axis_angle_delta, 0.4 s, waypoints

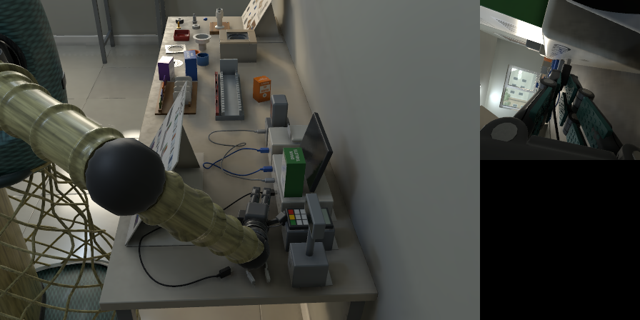R 692 -282 41, 37 92 -8, -1 -8 -100, 10. Base. Camera 394 -1217 853, 20 79 -58, 97 -24 1

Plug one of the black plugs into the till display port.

position: 1.4 -0.1 0.0; rotation: -0.68 -0.12 -0.72 0.5; gripper: 0.6
base: 0.0 0.0 0.0
